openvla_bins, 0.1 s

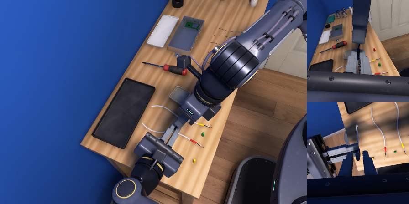R 77 47 621, -33 52 79, 61 -52 60, 19. L 58 74 650, 48 -60 65, 80 59 -5, 5. Camera 811, -11 -49 -86

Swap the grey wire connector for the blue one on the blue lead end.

128 128 128 114 150 163 45 128 128 128 128 128 128 0
